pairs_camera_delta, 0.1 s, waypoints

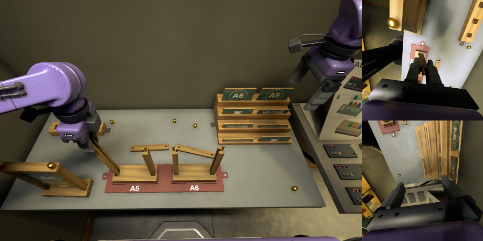R 339 -80 492, 0 58 82, -1 -82 58, 94. L -254 66 496, -9 65 75, 0 -75 66, 22. Head -1 54. Camera 656, 0 -58 -81

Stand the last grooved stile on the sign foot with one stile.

R: position x=+0 y=+0 z=+0 | L: position x=+1 y=+7 z=+1 rotation rx=-0.1 ry=+0.0 rz=-0.1 grip=-21 | head pan=+0.2 tilt=+0.0
